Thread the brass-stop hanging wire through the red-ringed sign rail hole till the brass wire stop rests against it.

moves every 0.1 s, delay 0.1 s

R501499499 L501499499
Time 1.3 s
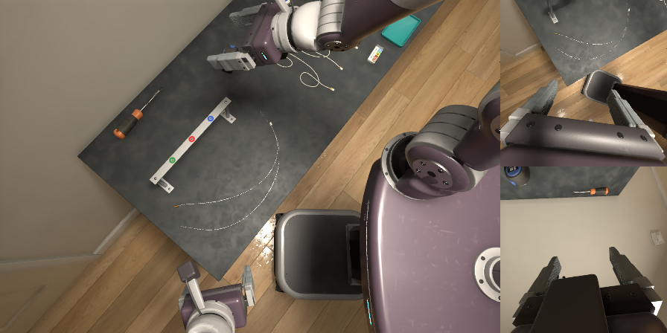C577 R488634343423558526463493407094e559541302 L487662234502593535598490519094e530556201

R501502500500501500500
R501514506498503498500
R503536515494508494500
R506561520491513489500
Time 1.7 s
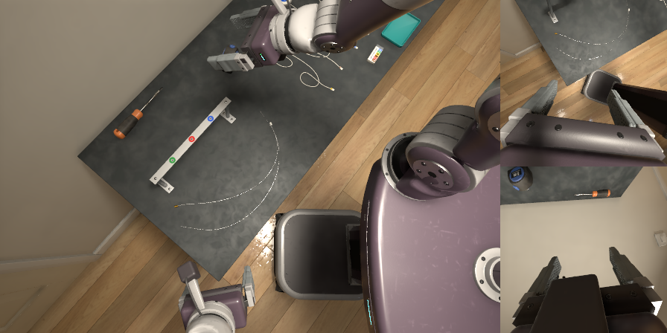C577 R488639345426561528459492409094e557543304 L487662233502593535598490519094e530556201

R513583519488516485500
R524599512486518483500
R535603500486519482500
R544597487487518481500
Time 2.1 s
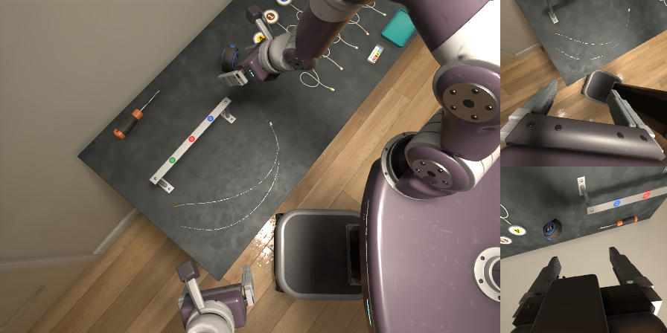C577 R495678352449581529437487424094e540560320 L487662234502594535598490519094e530556201

R546581478488515483500
R539561477491512487500
R526536484495508492500
R512513492
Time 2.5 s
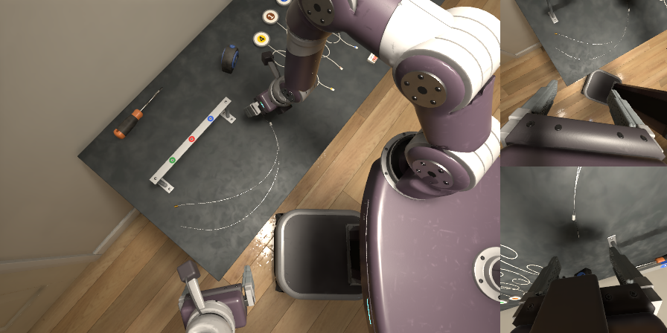C577 R512710344474594523420492440094e529584329 L487662234502594535598490519094e530556201

R504501497
hold
R501499499
hold
hold
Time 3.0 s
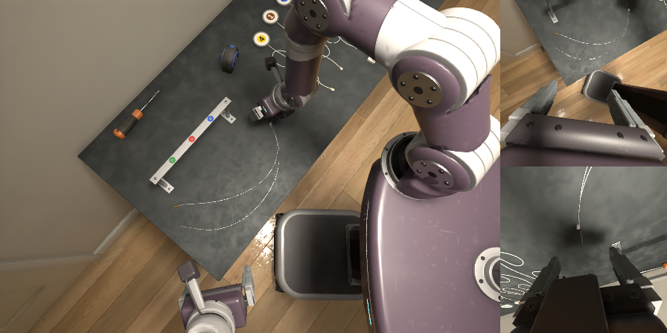C577 R513712343476594522419493441094e528587329 L487662234502594535598490519094e530556201

R501499499499500500500
R502498498
hold
Re514502484
hold
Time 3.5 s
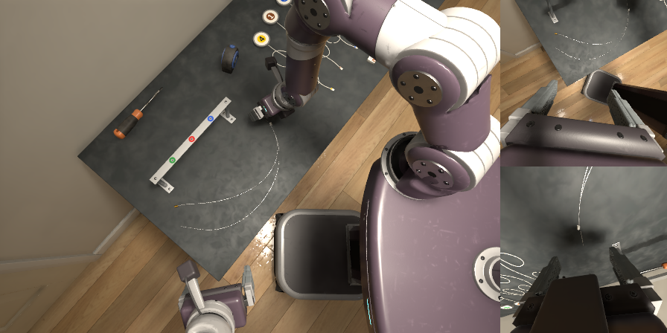C577 R513711343476595522419493441094e528587330 L487662234503594535598490519094e530556201

hold
R499506500496501496460
R498513501492502491460
R497515502490503490460
R497515502490503490460
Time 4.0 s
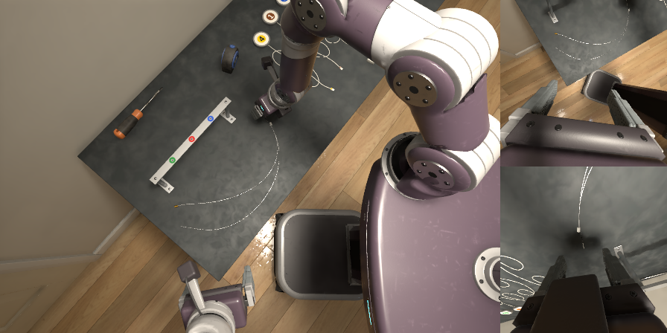C577 R513715343483597516418495443055e527589330 L487662234502594535598490519094e530556201

R498514502491502491469
R499512501492502492500
R500511500494502495500
R500509500497501497500
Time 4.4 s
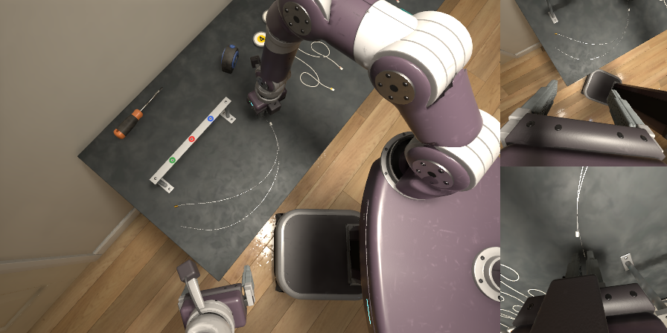C577 R512721344497600502416499447014e524595333 L487662234502594535598490519094e530556201

R500504499
R501500499
hold
hold
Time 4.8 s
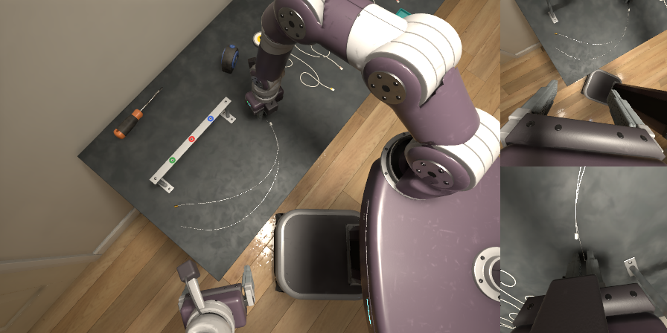C577 R511724344500600499415500447014e523598334 L487662234502594535598490519094e530556201

R501499499
R501501499
R501503499
R500503499
R500503499
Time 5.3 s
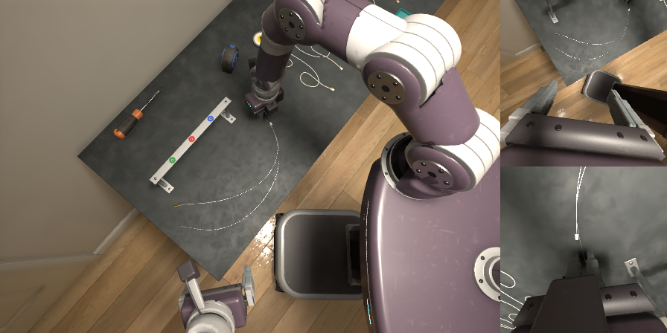C577 R511725344500600500415500447014e523599334 L487662234503594535598490519094e530556201

R501503499
R501499499
hold
hold
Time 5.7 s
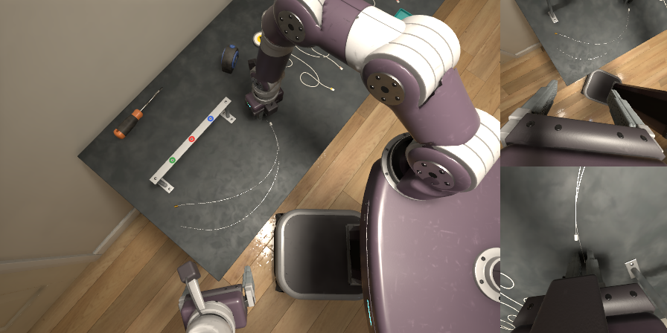C577 R511726344500600500415500447014e523600334 L487662233502593535598490519094e530556201

hold
hold
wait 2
R501498500500500500494
hold
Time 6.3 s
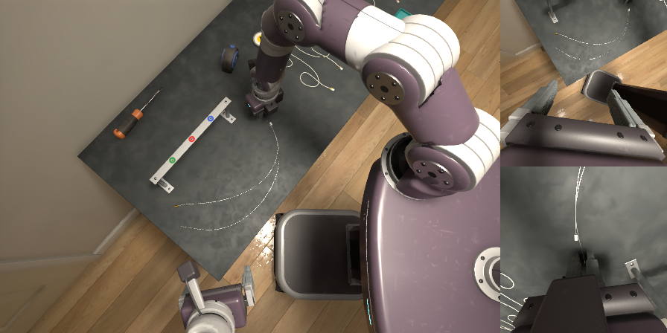C577 R511726344500600500415500447014e523600334 L487662234502594535598490519094e530556201

R501499499
hold
hold
hold
R501499499501500500497
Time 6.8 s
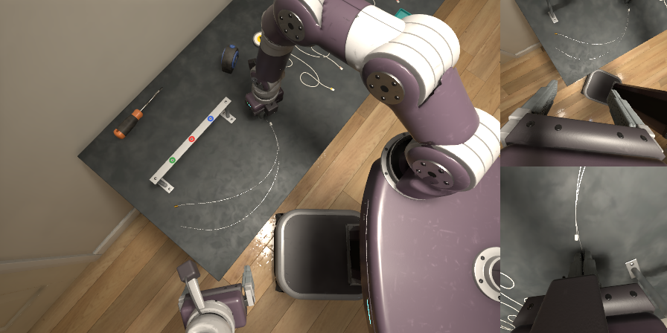C577 R511726344500600500415500447007e523600334 L487662234503594535598490519094e530556201

hold
hold
hold
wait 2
R500494499
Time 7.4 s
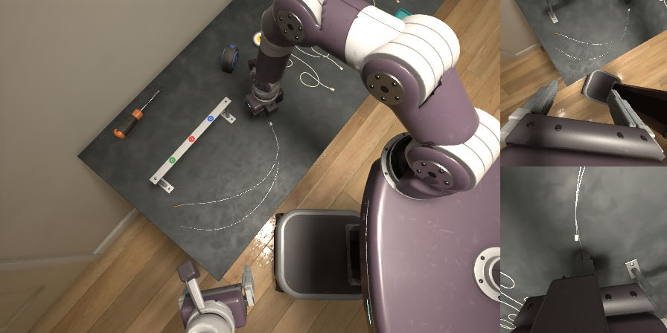C577 R511726344500600500415501447001e523600334 L487662234503594535598490519094e530556201

R500490500
R496492505
R490497510
R489500511
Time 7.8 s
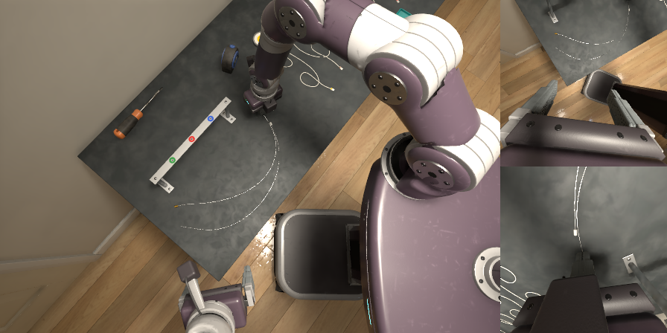C577 R510723346500600500415501447001e523598334 L487662234502594535598490519094e530556201

R490501510
R493503506500500501500
R497505503500500501515
hold
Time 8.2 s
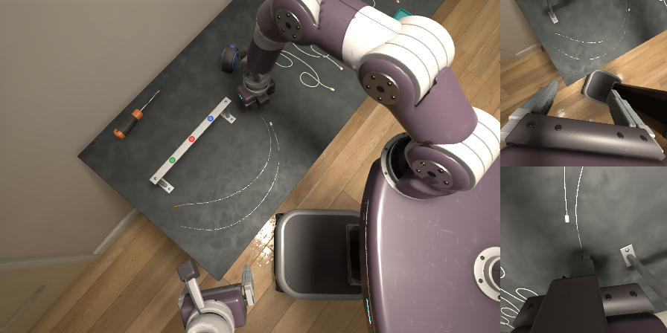C577 R506725350500600500415500447001e522600335 L487662234502594535598490519094e530556201

hold
hold
R501499498
R504496492500502500500
R508493485500504500500
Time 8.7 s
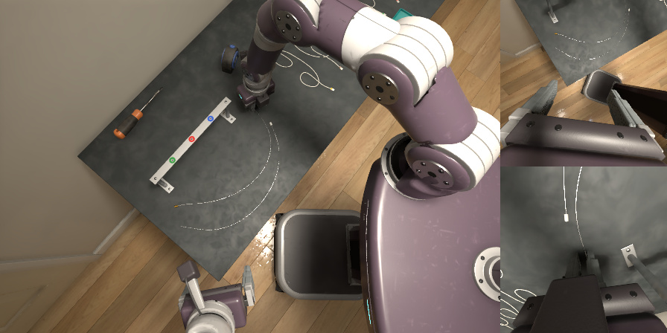C577 R506725350500600500415500447016e522601335 L487662234502594535598490519094e530556201

R510494480500506500500
R511498479500507500500
R507500487500505500500
R503499495
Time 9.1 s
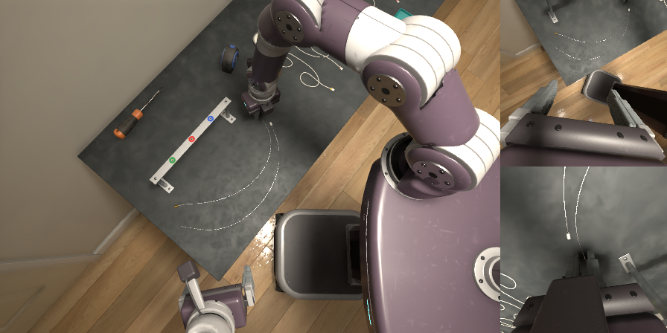C577 R509724343500600500411500455016e522598332 L487662234503594535598490519094e530556201

R501499499
hold
R501499499500499500500
R502501500500493500500
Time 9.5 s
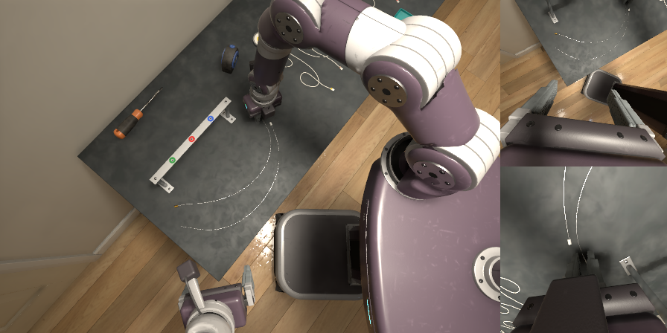C577 R510724342500600500410500456016e521598332 L487662234503594535598490519094e530556201

R503503500500488500500
R502503500500491500500
R501503500
R501503499
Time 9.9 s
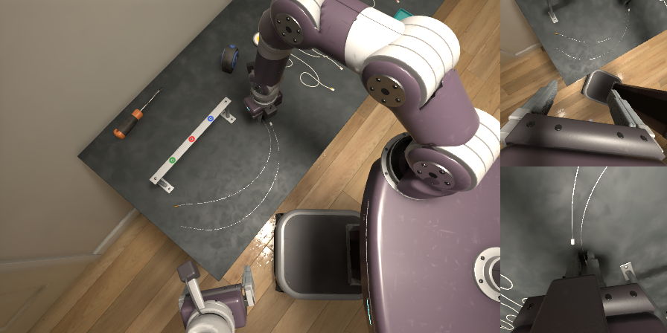C577 R510725342500600500416500446016e522599332 L487662234502594535598490519094e530556201

R501503499
R501499499
hold
hold
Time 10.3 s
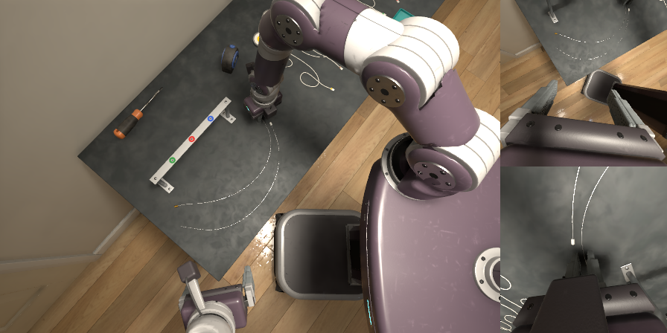C577 R511726342500600500416500445016e521600332 L487662233502593535598490519094e530556201

hold
hold
hold
hold
R501498499500500500493
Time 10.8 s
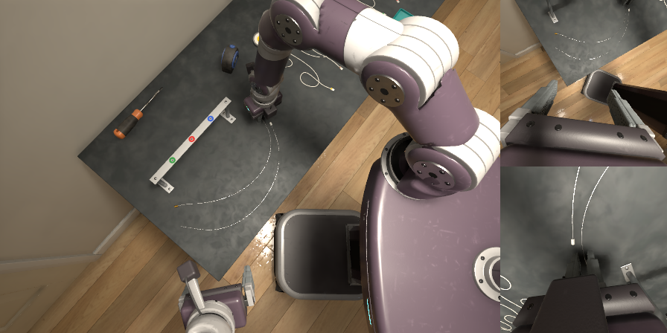C577 R511726342500600500416500445016e521600332 L487662234502594535598490519094e530556201

hold
hold
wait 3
R501499499500500500497
hold
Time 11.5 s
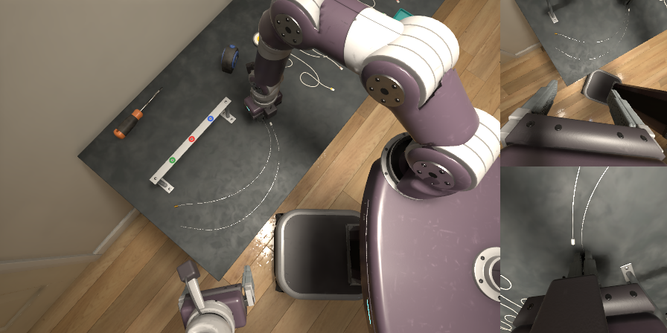C577 R511725342500600500416500445007e522599332 L487662234503594535598490519094e530556201

hold
hold
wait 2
R501492499500500501496
R501484499501500501500
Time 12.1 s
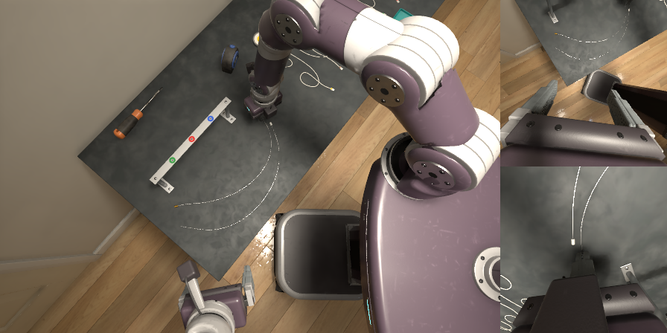C577 R511725342500600500416500445000e522599332 L487662234503594535598490519094e530556201

R500479498505500505500
R499483498507499508500
R500492498
hold
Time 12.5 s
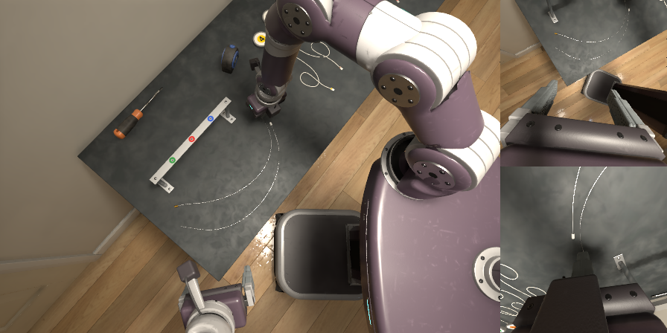C577 R510718341492600506417497445000e523592331 L487662233503594535598490519094e530556201

hold
R501505500498500498514
R503510499496500495500
R503512499496500495500
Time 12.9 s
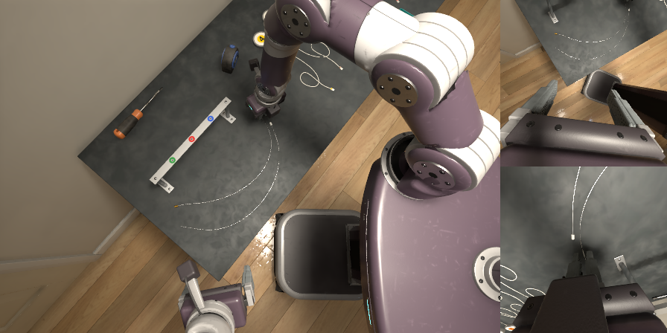C577 R510720342495600504417498445014e523593331 L487662234502594535598490519094e530556201

R502510499497500496500
R502508499498500498500
R501506499
hold
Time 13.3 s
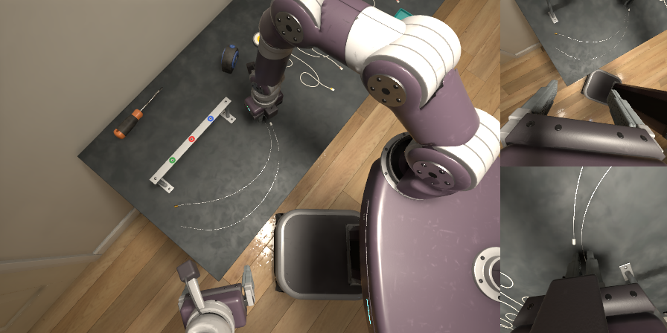C577 R511725341500600500417500445014e522598332 L487662234502594535598490519094e530556201

hold
R501499499500500500495
hold
hold
